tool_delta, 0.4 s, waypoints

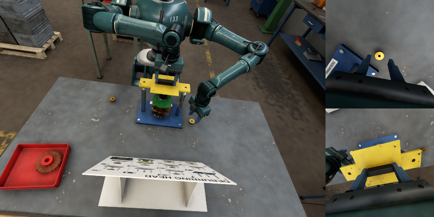R 68 466 525, 0 100 1, -100 0 6, 70. L 245 659 483, 0 100 0, 45 0 -89, 49. Base. Camera 713, 9 78 62, 99 -12 0

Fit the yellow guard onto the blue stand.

R500500524500500500488 L500500500
